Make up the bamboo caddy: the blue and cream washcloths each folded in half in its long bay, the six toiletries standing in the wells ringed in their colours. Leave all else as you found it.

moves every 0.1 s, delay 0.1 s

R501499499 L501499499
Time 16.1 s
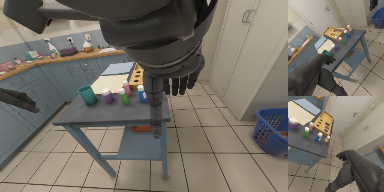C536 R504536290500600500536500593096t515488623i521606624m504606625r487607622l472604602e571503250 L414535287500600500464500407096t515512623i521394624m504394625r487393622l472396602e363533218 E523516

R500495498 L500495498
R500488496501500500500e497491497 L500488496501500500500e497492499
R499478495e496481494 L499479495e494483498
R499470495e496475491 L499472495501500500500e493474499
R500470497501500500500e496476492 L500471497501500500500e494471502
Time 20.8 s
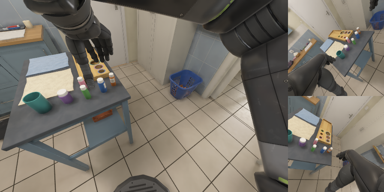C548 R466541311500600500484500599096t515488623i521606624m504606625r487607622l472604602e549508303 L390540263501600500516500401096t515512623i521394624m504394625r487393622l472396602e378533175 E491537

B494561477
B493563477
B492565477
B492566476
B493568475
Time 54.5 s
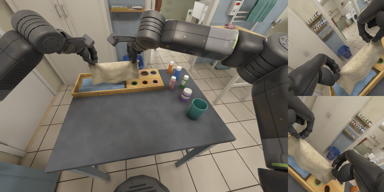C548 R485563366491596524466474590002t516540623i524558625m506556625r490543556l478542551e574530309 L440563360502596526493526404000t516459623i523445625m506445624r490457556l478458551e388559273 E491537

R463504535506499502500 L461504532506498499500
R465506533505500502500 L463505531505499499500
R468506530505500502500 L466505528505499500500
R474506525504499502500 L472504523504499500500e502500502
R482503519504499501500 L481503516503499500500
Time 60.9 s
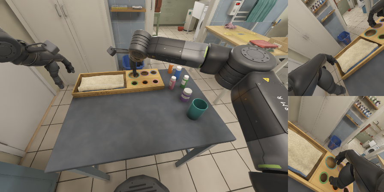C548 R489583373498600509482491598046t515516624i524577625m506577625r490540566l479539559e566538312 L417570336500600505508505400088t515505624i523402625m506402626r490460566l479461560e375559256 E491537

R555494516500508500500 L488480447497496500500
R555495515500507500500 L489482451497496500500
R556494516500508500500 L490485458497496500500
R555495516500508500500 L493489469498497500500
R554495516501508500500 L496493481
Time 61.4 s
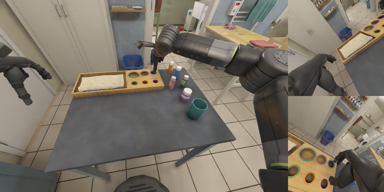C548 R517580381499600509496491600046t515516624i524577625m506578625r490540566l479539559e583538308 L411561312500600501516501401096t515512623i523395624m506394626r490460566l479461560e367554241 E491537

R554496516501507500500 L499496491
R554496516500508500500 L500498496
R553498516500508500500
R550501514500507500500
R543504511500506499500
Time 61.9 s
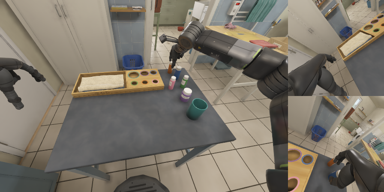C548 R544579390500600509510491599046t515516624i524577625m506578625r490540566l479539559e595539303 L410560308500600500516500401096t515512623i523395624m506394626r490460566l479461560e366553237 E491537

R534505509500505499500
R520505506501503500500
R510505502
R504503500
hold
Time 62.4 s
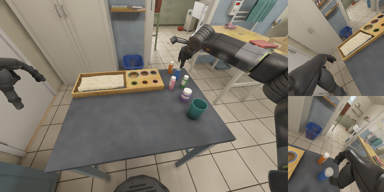C548 R556582394501600510515490598046t515516624i524577625m506578625r490540566l479539559e599541300 L410560308500600500516500401096t515512623i523395624m506394626r490460566l479461560e366553237 E491537

hold
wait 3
R499499499 L500499499
hold
R499499499
hold
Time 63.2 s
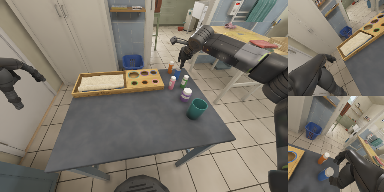C548 R556582394501600510515490598046t515516624i524577625m506578625r490540566l479539559e599542300 L410560308500600500516500401096t515512623i523395624m506394626r490460566l479461560e366553237 E491537

L500499499
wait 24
R500502498
R499505496
R499511496
R499515497e500503501
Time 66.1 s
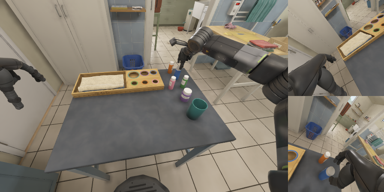C548 R556584393501600510515490598046t515516624i524577625m506578625r490540566l479539559e599542300 L410560309500600500516500401096t515512623i523395624m506394626r490460566l479461560e366553237 E491537

R500515498 Le500497499
R501510498
R501504499
hold
hold
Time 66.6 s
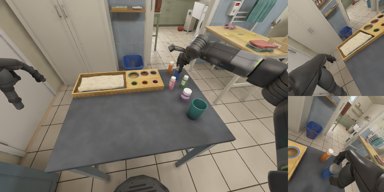C548 R555590393501600510515490598046t515516624i524577625m506578625r490540566l479539559e600544300 L410560309500600500516500401096t515512623i523395624m506394626r490460566l479461560e366553237 E491537

R500499499t500503500i500498500m500497500
Rt500505500i500496500m500495500
Rt500505500i500496500m500495500
Rt500504500i500496500m500495500
Rt500503500i500496500m500495500
Rt500503500i500496500m500495500
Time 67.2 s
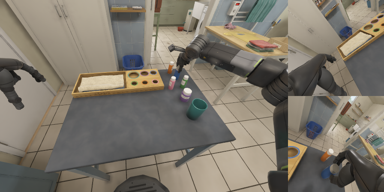C548 R555590393501600510515490598036t515521624i524573625m506572625r490540566l479539559e600544300 L410560309500600500516500401096t515512623i523395624m506394626r490460566l479461560e366553237 E491537

Rt500503500i500496500m500495500
Rt500503500i500496500m500495500
Rt500503500i500496500m500495500
Rt500499500i500496500m501500500
Rt500502500i500499500m500499499
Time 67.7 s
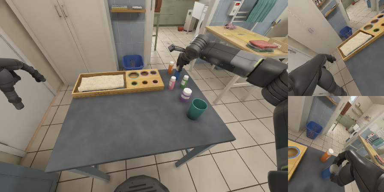C548 R555590393501600510515490598027t515524624i524567625m506565626r490540566l479539559e600544300 L410560309500600500516500401096t515512623i523395624m506394626r490460566l479461560e366553237 E491537

Rt501510498i499498499m500496498r500500498l500500499
Rt501516496i499495498m499493497r500500497l500500497
Rt501512497i499496499m500494498l501500497
Ri500495499m500493498r500500497
Rr500500497l501501498
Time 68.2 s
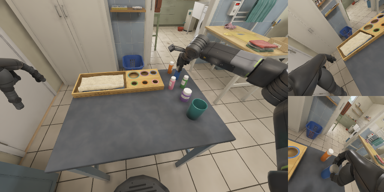C548 R555590393501600510515490598025t515526624i523566625m506565625r491540564l479540557e600544300 L410560309500600500516500401096t515512623i523395624m506394626r490460566l479461560e366553237 E491537

Rl500500498
Ri499495499r499500497l500500498
hold
Rr500501497l500501498
hold
R500498499
R500494499r500501498l500501498
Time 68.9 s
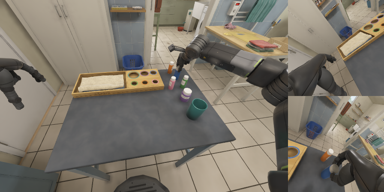C548 R555590393501600510515490598025t515526624i524566625m507565625r490541558l479541553e600544300 L410560309500600500516500401096t515512623i523395624m506394626r490460566l479461560e366553237 E491537

R498487499500499500500
R492479500500497500500
R483474501500496500500r499502499
R471473502500494500500t501513497i499494498m499492497
R461477503500494500500t501514497i499493498
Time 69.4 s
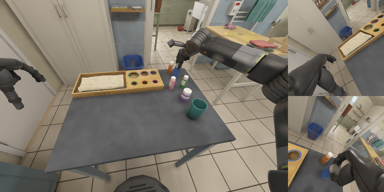C548 R552583393501600510512490599024t515526624i524566625m507565625r490542556l478542551e598541301 L410560309500600500516500401096t515512623i523395624m506394626r490460566l479461560e365553237 E491537

R454482504500494500500t501516496i499492498m499491497
R450487504500493499500
R450494503500494499500
R453499503500494500500
R463504502500496501500
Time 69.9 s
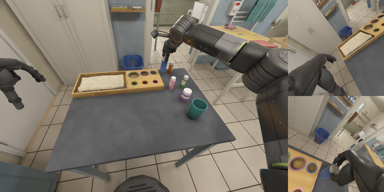C548 R529576395501600509501491600024t515526624i524565625m506564625r490543556l478542551e583537308 L410561309500600500516500401096t515512623i523395624m506394626r490460566l479461560e366553237 E491537

R475506502501497500500
R487506500501498500500
R495505499
R500502499
hold
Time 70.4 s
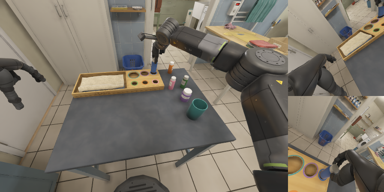C548 R517579396500600509496491599023t515526624i524565625m505564625r490543556l478542551e574539311 L410560308500600500516500401096t515512623i523395624m506394626r490460566l479461560e366553237 E491537

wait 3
R502499499
hold
R502499499
hold
hold
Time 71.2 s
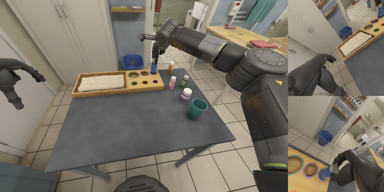C548 R517579396500600510496490599023t515526624i524565625m505564625r490543556l478542551e575539311 L410560309500600500516500401096t515512623i523395624m506394626r490460566l479461560e366553237 E491537

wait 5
R501501500
R501503501
R501505501
R502504500
R502504500
R501504499
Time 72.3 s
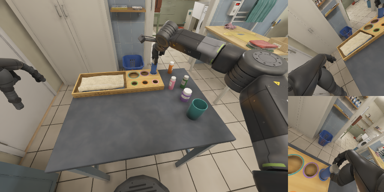C548 R517581397500600509495491599023t515526624i524565625m505564625r490543556l478542551e574540311 L410561309500600500516500401096t515512623i523395624m506394626r490460566l479461560e366553237 E491537

R501505499
R501505499
R501505499
R500505499
R501505499
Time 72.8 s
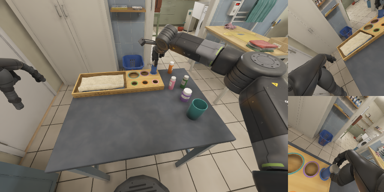C548 R517585397500600510496490599023t515526624i524565625m505564625r490543556l478542551e575541311 L410560309500600500516500401096t515512623i523395624m506394626r490460566l479461560e366553237 E491537

R501505499
R501504499
R501504499
R501504499
R501503499t500516496m501492497
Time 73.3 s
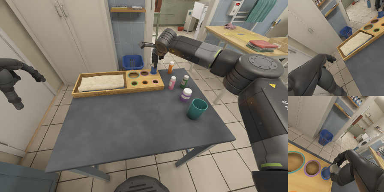C548 R517588397500600510496490599023t515526624i524565625m505564625r490543556l478542551e575543311 L410560309500600500516500401096t515512623i523395624m506394626r490460566l479461560e366553237 E491537

hold
R501499499
hold
hold
hold
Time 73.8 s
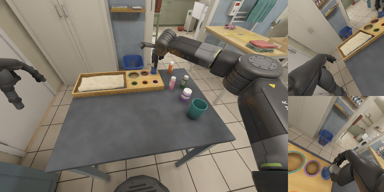C548 R517588397500600510496490599024t515526624i524565625m507564625r490543556l478542551e575543311 L410561309500600500516500401096t515512623i523395624m506394626r490460566l479461560e366553237 E491537

R501499499
hold
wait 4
Rt501510498i499496499m500495498
Rt500502500i500499500m500499500
Rt500499500i500501500m500501500
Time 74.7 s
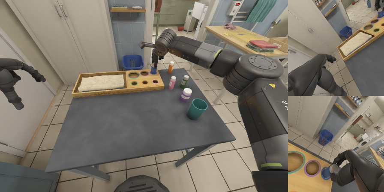C548 R517588397500600510496490599024t515526624i524565625m507564625r490543556l478542551e575543311 L410560309500600500516500401096t515512623i523395624m506394626r490460566l479461560e366553237 E491537

Rt500499500i500502500m500502500
Rt500498500i500502500m500502500
Rt500498500i500503500m500503500
Rt500493500i500507500m500509500r500498502l500499502
Rt500493500i500508500m500510500r500499504l500499503
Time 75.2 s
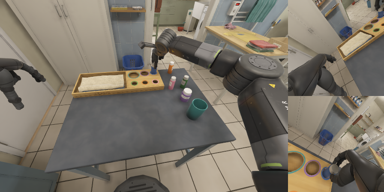C548 R517588397500600509496491599030t515523624i524568625m507567626r490543556l478542551e575543311 L410560309500600500516500401096t515512623i523395624m506394626r490460566l479461560e366553237 E491537

Rt500496500r500498507l501497504
Rl501499505
Rr500500504
Rr500500502l500500503
R501497499r500500502
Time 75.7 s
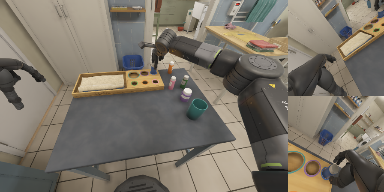C548 R517588397500600510496490599044t514517624i524576625m507577626r490541563l479539556e575543311 L410560309500600500516500401096t515512623i523395624m506394626r490460566l479461560e366553237 E491537

R501492499i499500500l500500502
R502485497m499499500r500500501
R506478493r500499501
R511477487t501496500i500504500m500504500
R519479478t501494500i500507500m500507500
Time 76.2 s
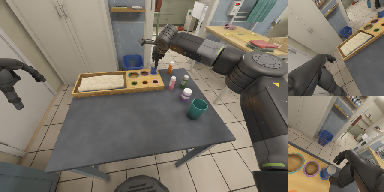C548 R518583396500600510496490599044t514517624i523576625m506576626r490541565l478539559e576540310 L410561309500600500516500401096t515512623i523395624m506394626r490460566l479461560e366553236 E491537

R526486470500499500500
R532493463i500503500
R534498460
R536500458
R535501458499499501500
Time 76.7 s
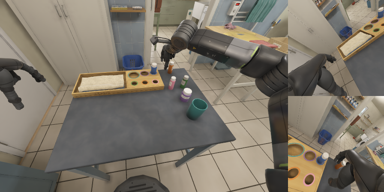C548 R531577381500599511495490599056t515511624i523583625m506583626r490540566l478539559e595538302 L410560309500600500516500401096t515512623i523395624m506394626r490460566l479461560e366553237 E491537

R536502457
R536502457
R535502458
R533504460
R529508464500499500500
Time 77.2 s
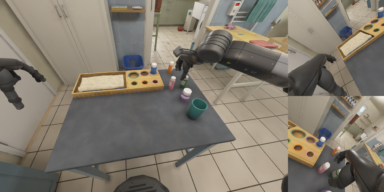C548 R548578360499599510494489599057t515511624i523583625m506583626r490540566l478539559e616541286 L410560309500600500516500401096t515512623i523395624m506394626r490460566l479461560e366553237 E491537

R523512472
R515516481
R509517489
R503514495
R501509498
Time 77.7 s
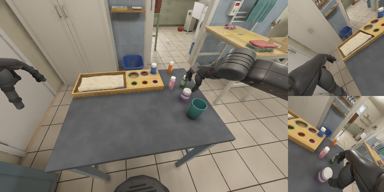C548 R558583348499599511493489599057t515511624i523583625m506583626r490540566l478539559e626546273 L410560309500600500516500401096t515512623i523395624m506394626r490460566l479461560e365553237 E491537

R500503499
hold
hold
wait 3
R499499500
hold
